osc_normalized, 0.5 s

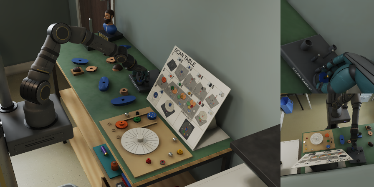R 593 85 41, 1 2 -100, 100 1 1, 20, tips 12 21 104, 21 53 106, 5 54 105. Base. Camera -102 -1350 1037, 36 75 -56, 90 -44 0

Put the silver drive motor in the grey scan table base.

[0.000, 0.000, 0.000, 0.000, 0.000, 0.000, 0.38, -0.020, -0.149, 0.039, 0.017, 0.095, 0.027, 0.004, 0.063, 0.024, 0.000, 0.000, 0.000]
